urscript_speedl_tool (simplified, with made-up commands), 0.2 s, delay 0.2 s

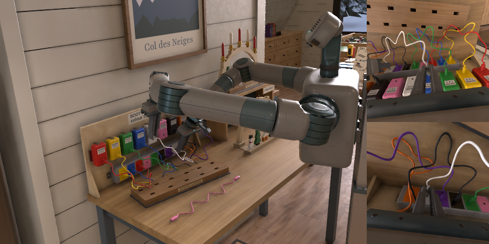R -53 725 1708, -37 87 34, -67 0 -74, 11. L -162 571 1510, -19 97 17, -67 0 -74, 11. Base. Camera 784, -2 32 95, 100 5 0

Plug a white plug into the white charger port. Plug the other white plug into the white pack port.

right: speedl(in_tool([-0.046, 0.000, 0.023, -0.03, -0.01, 0.01]), a=5)
right: rq_move(254)
left: speedl(in_tool([0.002, 0.000, -0.002, 0.00, 0.00, 0.00]), a=5)
left: rq_move(254)
set_base([0.000, 0.000, 0.00])
